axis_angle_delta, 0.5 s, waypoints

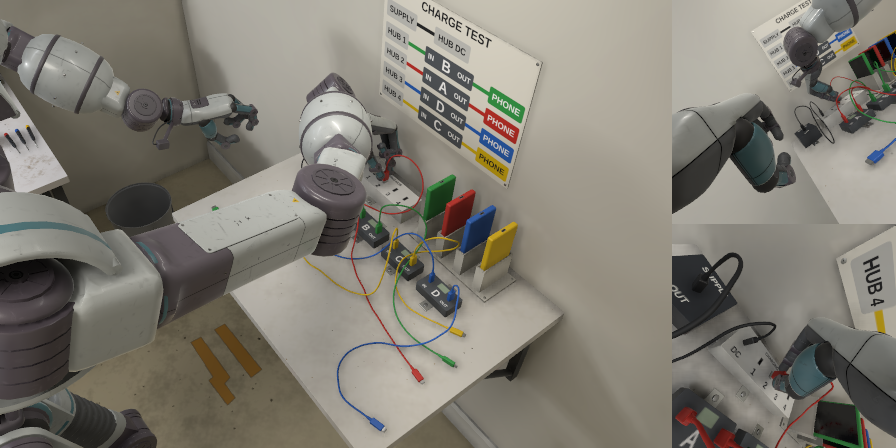R 843 130 882, -2 -47 -88, 99 8 -7, 1, tips 26 42 154, 25 72 155, 9 54 82. L 613 400 931, 55 -15 -82, -79 22 -57, 13, tips 24 -34 133, 26 -82 135, 9 -54 93. Base. Camera 73 -696 1882, 41 55 -73, 80 -60 0

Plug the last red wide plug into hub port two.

right position: 0.1 0.0 -0.1; rotation: -0.31 0.93 -0.20 0.1; gripper: 0.0; thumb: 0.3 2.0 -0.6; index: 0.4 -2.1 -0.8; middle: 0.0 0.0 0.0
left position: 0.1 0.1 -0.1; gripper: 1.3; thumb: 0.0 0.0 0.0; index: 0.0 0.0 0.0; middle: 0.0 0.0 0.0
base: -0.1 0.0 0.0
